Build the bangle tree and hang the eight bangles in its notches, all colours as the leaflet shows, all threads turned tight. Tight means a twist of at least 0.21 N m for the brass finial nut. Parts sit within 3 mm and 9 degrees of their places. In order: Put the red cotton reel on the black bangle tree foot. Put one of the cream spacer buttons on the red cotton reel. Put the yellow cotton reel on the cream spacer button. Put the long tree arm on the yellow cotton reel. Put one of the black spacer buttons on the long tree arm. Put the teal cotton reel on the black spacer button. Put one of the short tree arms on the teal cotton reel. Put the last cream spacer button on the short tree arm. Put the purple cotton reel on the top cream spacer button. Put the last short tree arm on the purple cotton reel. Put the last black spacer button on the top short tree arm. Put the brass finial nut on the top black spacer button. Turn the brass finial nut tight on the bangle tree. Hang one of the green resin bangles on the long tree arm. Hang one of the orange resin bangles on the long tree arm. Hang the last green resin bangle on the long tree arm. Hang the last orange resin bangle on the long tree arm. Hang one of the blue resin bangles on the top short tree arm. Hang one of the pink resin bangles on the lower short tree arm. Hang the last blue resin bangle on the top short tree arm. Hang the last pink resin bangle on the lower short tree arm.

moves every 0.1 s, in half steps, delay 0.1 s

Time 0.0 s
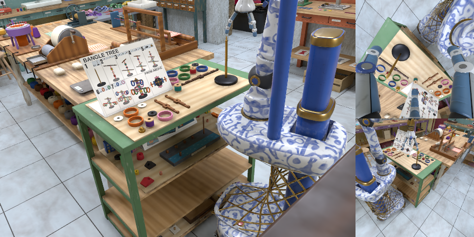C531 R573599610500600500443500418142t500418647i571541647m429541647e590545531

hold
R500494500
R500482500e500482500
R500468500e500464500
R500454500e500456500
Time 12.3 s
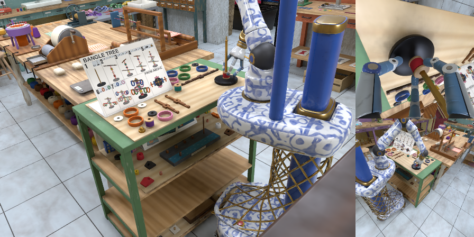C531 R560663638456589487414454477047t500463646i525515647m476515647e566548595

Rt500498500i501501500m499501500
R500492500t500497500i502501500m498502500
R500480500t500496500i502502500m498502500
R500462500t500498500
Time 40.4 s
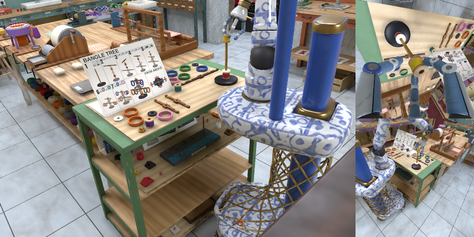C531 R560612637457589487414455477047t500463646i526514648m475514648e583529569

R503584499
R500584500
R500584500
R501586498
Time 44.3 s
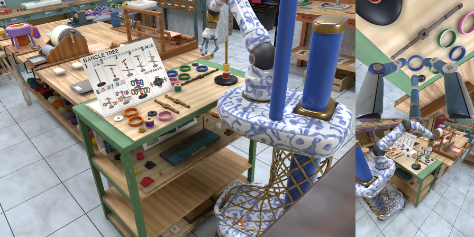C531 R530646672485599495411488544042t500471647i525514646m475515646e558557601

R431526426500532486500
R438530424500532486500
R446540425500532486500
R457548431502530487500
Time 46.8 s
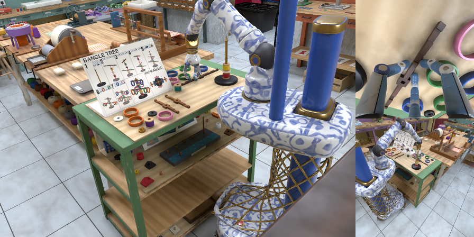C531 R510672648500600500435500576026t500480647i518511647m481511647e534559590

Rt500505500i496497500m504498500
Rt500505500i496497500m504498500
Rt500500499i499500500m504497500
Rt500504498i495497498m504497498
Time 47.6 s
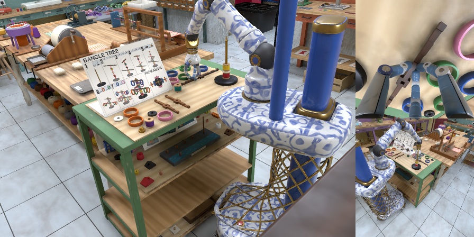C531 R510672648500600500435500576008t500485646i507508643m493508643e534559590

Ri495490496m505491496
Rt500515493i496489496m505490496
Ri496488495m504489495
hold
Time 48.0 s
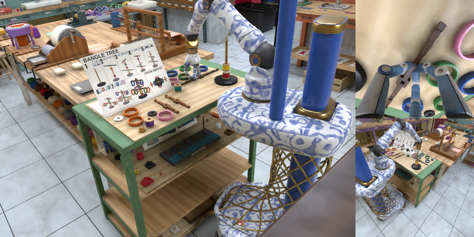C531 R510672648500600500435500576008t500485647i507507644m493507644e534559590

R500486500
R500462500i490492493m509492493e503480485
R502434501e508468477
R503410499e517458470
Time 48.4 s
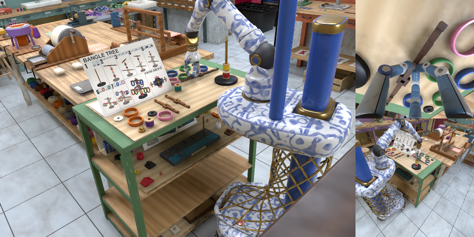C531 R510666648500600500435500576007t500484647i506507643m493507643e534557588

R507400497e522454466
R514396493i492490493
R522398488
R530400484
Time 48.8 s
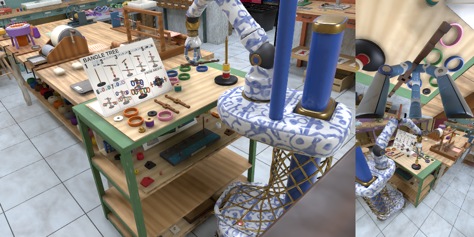C531 R512645647500600500435500576007t500485647i506508643m494507643e539547581

R537404479
R544410476
R551412473498502499500
R556416469
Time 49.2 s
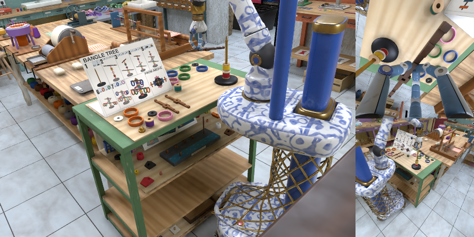C531 R521624642499600500435499576007t500485647i506508643m494507643e548536572

R560420467
R562422467
R566428464
R573436461
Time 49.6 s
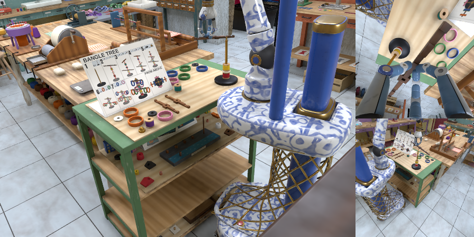C531 R533607635499600500436499577007t500485647i506508643m494507643e559528562

R563458465
R541492477
R521510490
Ri493489494
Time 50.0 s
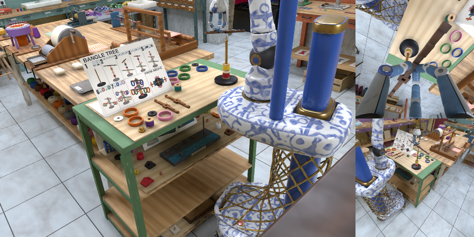C531 R545601629499600500436500577007t500485647i506508643m494507643e568524553

hold
R500500500
hold
R498504499503502492500
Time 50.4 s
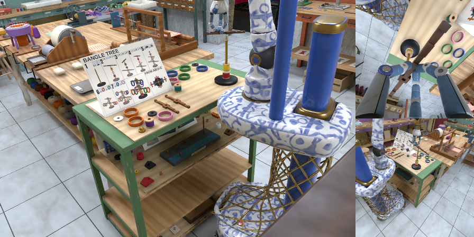C531 R545602629500600500436500577007t500485647i506507643m494507643e568524553

R497508498506502480500
R494516498507502474500
R494526498506502476500
R497530501506502483500
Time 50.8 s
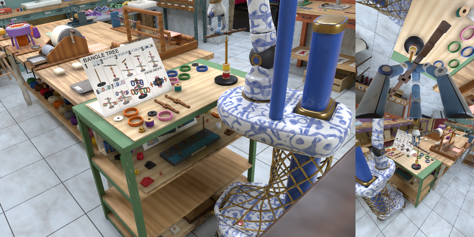C531 R545605629514599503437506578007t500485647i506507643m494507643e566525553

R498528499503500492500
R500518500
R500508500
hold
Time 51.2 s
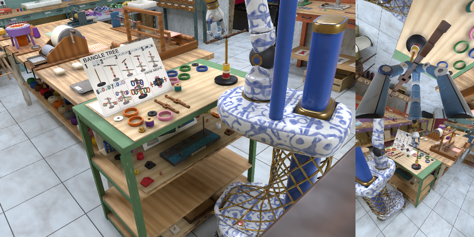C531 R545610629519598505438508578007t500485647i506507643m494507643e564525554

hold
hold
R500514500
R500528500
R500538500
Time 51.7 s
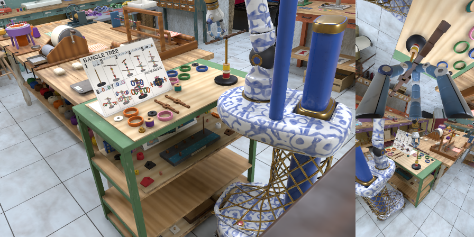C531 R545611629519598505438508578007t500485647i506507643m494507643e563525554

R500542500
R500548500
R501556498
R501558498
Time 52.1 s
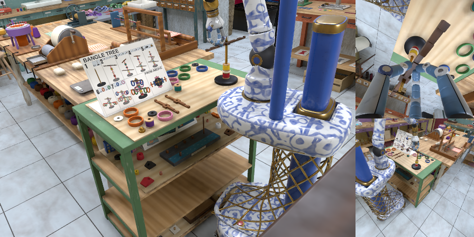C531 R544620629519598505438508578007t500485647i506507643m494507643e561527557

R502556501
R502556501
R500556500
R501556498
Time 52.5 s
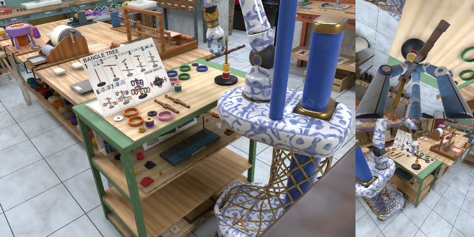C531 R545633629519598505438509578007t500485647i506507643m494507643e557529561

R501554498
R500542500
R500528500
R501514498i493488493
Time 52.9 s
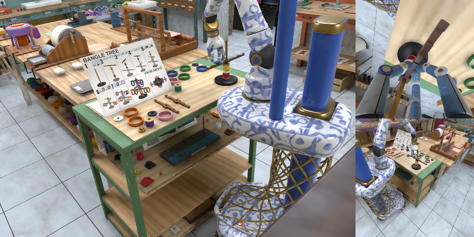C531 R545644629519598505438508578007t500485647i506507643m494507643e553532566

hold
R500500500
hold
Rt500511494i494493495m506494496
Rt500504499i498497499m502498499
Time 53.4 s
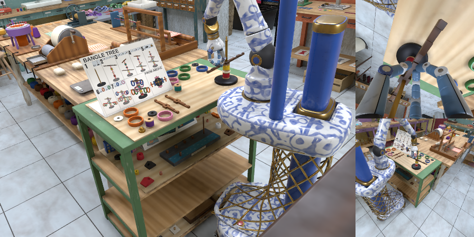C531 R545646629519598505438508578007t500485647i507507644m494507642e552532567

Rt500499500i501500500m499500500
Rt500499500i501500500m499501500
Rt500499499i501501500m498501500
Rt500498499i502501500m498501500
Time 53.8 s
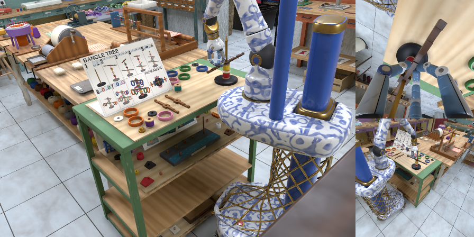C531 R545646629519598505438508578010t500482647i508508644m493508643e552532567

Rt500494499i506503500m493503501
Rt500489500i514506502m486506503
Ri514505502m486505503
Rm489503502
